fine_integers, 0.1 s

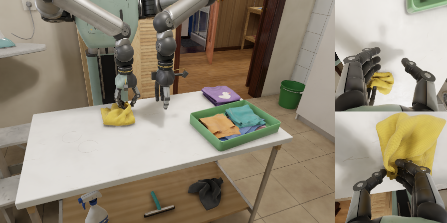R 427 12 850, 2 0 -100, -14 -99 0, 19, tips 0 -19 145, 23 18 147, 0 18 147, -23 17 147. L 533 145 896, 0 -1 -100, 99 -16 0, 48, tips 0 34 145, 23 -33 147, 0 -33 147, -23 -32 147. Base. Camera 1362 -164 1374, -80 32 -51, 35 94 3
42735,1157,84971,-31323,2131,-239,1945,0,-1935,14498,2303,1782,14667,0,1780,14674,-2303,1744,14702,53346,14547,89593,23921,20328,-97,4850,0,3358,14528,2303,-3251,14663,0,-3261,14668,-2303,-3216,14687,0,0,0

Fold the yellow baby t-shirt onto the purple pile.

42733,1145,84980,-31325,2131,-239,2378,0,-2223,14497,2303,1947,14667,0,2066,14675,-2303,2034,14703,53351,14536,89594,23924,20330,-95,4901,0,3398,14533,2303,-3279,14664,0,-3290,14670,-2303,-3183,14689,-1,11,0
